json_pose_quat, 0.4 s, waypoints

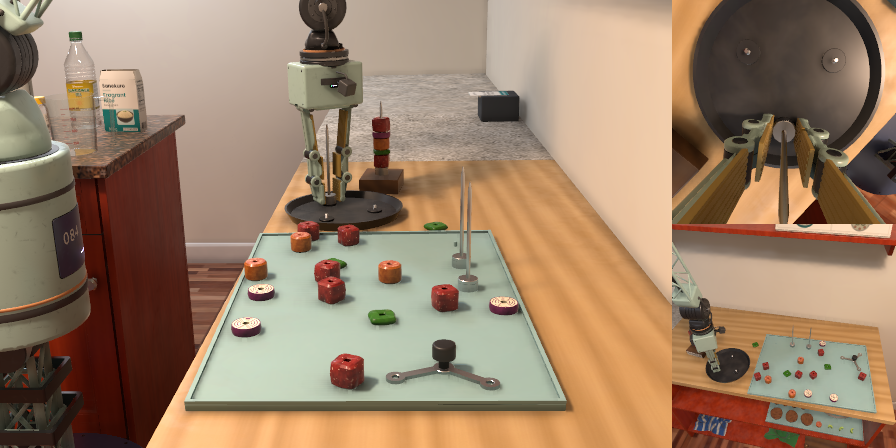R 632 55 917, 0 0 -100, -88 -48 0, 28. Base. Camera 744 -1412 1308, -7 95 -30, 100 6 -3
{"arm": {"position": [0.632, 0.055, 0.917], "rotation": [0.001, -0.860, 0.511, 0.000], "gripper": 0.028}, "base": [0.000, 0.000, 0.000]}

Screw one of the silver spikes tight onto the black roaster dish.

{"arm": {"rotation": [0.000, -0.667, 0.745, 0.001], "gripper": 0.055}}
